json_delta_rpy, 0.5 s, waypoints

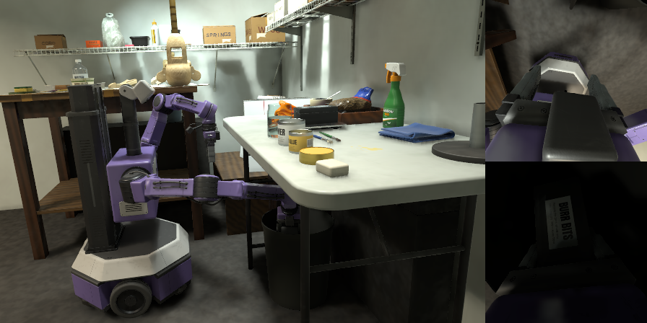R 669 -243 297, 10 34 -94, 96 -28 0, 74. L 381 0 590, 0 0 -100, 0 -100 0, 94. Camera 258 -1555 952, 16 96 -24, 98 -18 -4

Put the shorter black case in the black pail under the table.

{"right": {"position": {"x": -8.7, "y": -3.4, "z": -118.6}, "rotation": {"roll": -19.4, "pitch": 5.5, "yaw": 1.0}, "grip": 0.73}, "left": {"position": {"x": 0.0, "y": 0.0, "z": -0.1}}}
